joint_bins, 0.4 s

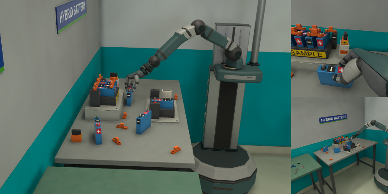R joints 64 51 80 -1 51, 417 -666 86, 58 -14 -80, -22 -98 0, 12, tips 13 26 124, 16 62 126, 7 45 63. Torso joints 582. Base. Camera 2449 -416 798, -93 -7 -35, -8 100 3

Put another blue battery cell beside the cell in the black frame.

128 125 129 130 128 0 130 140 122 131 118 121 128 128 128 128 128 128 128
